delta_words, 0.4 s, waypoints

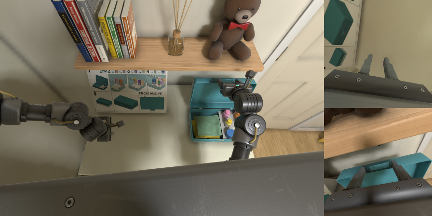R 315 569 472, 3 47 88, 100 0 -3, 76. L -258 734 295, 0 93 37, 3 37 -93, 32. Base. Head -6 60. Camera 1620, 0 87 50, 100 0 0

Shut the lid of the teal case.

R down 5 away 8 tipaway 0 open 6 L right 0 B500500500
